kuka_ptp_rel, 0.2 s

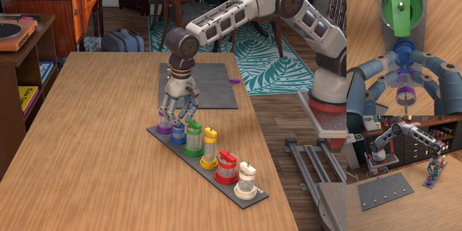R joints -31 47 62 -1 71 -2, 914 356 90, 2 -2 -100, 83 55 1, 20, tips 18 -19 146, 18 17 147, -18 18 147, -18 -18 147. Torso joints 344. Base. Camera 943 1577 772, -1 -88 -48, -100 0 1

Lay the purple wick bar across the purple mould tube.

PTP_REL {A1 0.86, A2 -3.91, A3 3.39, A4 0.03, A5 0.48, A6 -2.81}
GRIP(39.9)
SET_thumb({thumb_x 0.0, thumb_y -5.4, thumb_z 0.0})
SET_index({index_x 0.0, index_y 6.3, index_z 0.0})
SET_middle({middle_x 0.0, middle_y 6.0, middle_z 0.1})
SET_ring({ring_x 0.0, ring_y -6.0, ring_z 0.0})
